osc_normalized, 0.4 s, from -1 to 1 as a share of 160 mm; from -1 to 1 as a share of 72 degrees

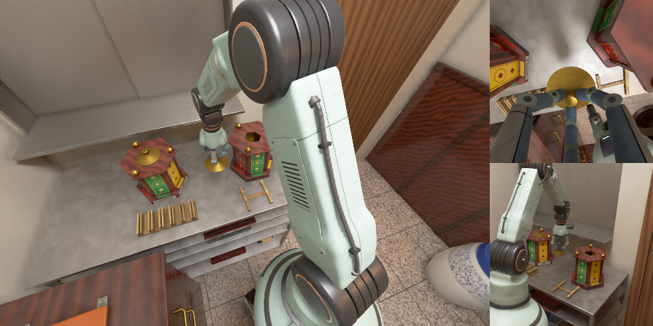R 486 -7 196, 1 3 -100, -88 -48 -2, 18, tips 0 -17 145, 14 8 145, -15 8 145. Base. Head -34 51. Camera 32 167 756, 52 -35 -78, -56 -83 0

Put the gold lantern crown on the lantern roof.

[0.079, -0.387, 0.271, -0.005, 0.000, -0.075, 0.96, 0.000, 0.000, 0.000, 0.000, 0.000, 0.000, 0.000, 0.000, 0.000, 0.000, 0.000, 0.000, 0.000, 0.000]
